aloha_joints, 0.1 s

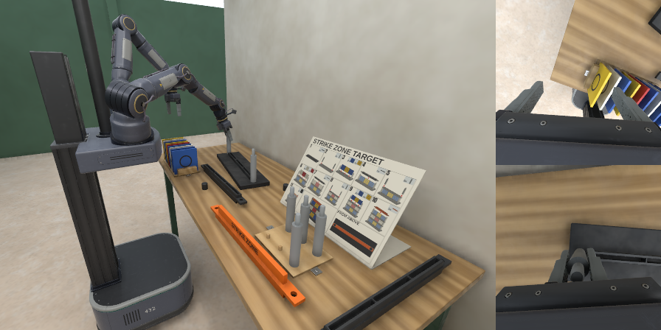R joints -43 90 -29 45 2 43 39, 619 145 124, 34 -1 -94, 0 -100 1, 27. L joints 4 12 -22 119 -20 43 6, 341 361 272, 0 -1 -100, 29 -96 1, 110. Torso joints 586. Base. Camera 10 -1196 502, 45 82 -35, 88 -48 0
[0.078, 0.213, -0.377, 2.076, -0.347, 0.744, 0.098, 1.00, -0.749, 1.575, -0.513, 0.793, 0.027, 0.753, 0.678, 0.25, 0.586, 0.000, 0.000, 0.000]

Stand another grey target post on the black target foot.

[0.078, 0.213, -0.377, 2.076, -0.347, 0.744, 0.098, 1.00, -0.750, 1.572, -0.513, 0.796, 0.027, 0.752, 0.678, 0.42, 0.586, 0.000, 0.000, 0.000]
